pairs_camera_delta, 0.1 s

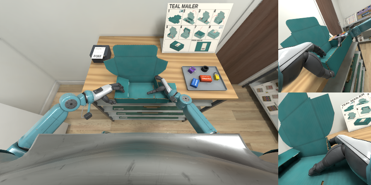R 69 -50 628, -92 0 38, 10 -97 24, 96, tips 24 -12 123, 21 98 126, 4 106 125. L -118 23 548, 51 32 80, -57 82 3, 66, tips 15 -8 125, 21 -87 126, 5 -92 125. Base. Head 0 62. Camera 549, 0 -47 -88

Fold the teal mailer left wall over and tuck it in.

R: position x=-2 y=+9 z=+7 rotation rx=+1.8 ry=-0.3 rz=-0.7 grip=-1 thumb thumb_x=-22 thumb_y=-11 thumb_z=-7 index index_x=-1 index_y=-1 index_z=+0 middle middle_x=+0 middle_y=+0 middle_z=+0 | L: position x=-8 y=+7 z=+0 rotation rx=+5.5 ry=+0.0 rz=+8.5 grip=+1 thumb thumb_x=+0 thumb_y=+2 thumb_z=+0 index index_x=+0 index_y=-1 index_z=+0 middle middle_x=-1 middle_y=+4 middle_z=+0 | base forward=+0 left=+0 turn_left=+0.0
